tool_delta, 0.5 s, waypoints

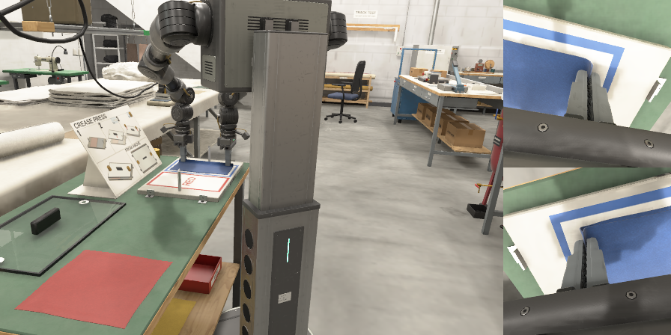R -87 516 1621, 0 100 0, -19 0 -98, 3. L -289 515 1659, 0 100 0, 19 0 98, 3. Base. Camera 553, 1 31 95, 100 -3 0

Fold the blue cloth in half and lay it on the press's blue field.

R500494501500500500519 L500506502500500500519 B500500500
